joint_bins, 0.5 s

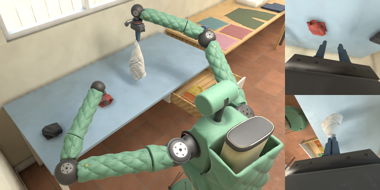R joints 125 13 -103 58 -59 103 -53, 893 -10 1229, 0 0 -100, 99 13 0, 2. L joints 117 77 -100 122 81 -76 49, 708 437 998, 55 -2 -83, -3 100 -5, 38. Torso joints 461. Base. Camera -439 757 2031, 64 -39 -66, -52 -85 -1

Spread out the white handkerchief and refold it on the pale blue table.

131 126 121 125 134 126 186 13 127 108 128 159 88 141 181 78 128 128 128 128
